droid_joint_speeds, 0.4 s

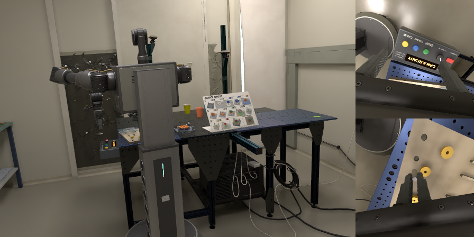R joints 88 -1 -113 111 -69 -10 75, 378 -22 79, 1 0 -100, 81 58 1, 11. L joints 101 39 -117 127 -69 -5 85, 413 265 148, 0 0 -100, 100 0 0, 102. Torso joints 789. Base. Camera -1632 426 574, 92 -34 -20, -36 -93 -7

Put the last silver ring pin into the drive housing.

[0.36, 0.17, 0.00, 0.34, 0.09, 0.21, 0.13, 1.00, -0.01, -0.01, 0.00, -0.01, 0.00, 0.00, 0.00, 0.08, 0.003, 0.000, 0.000, 0.000]
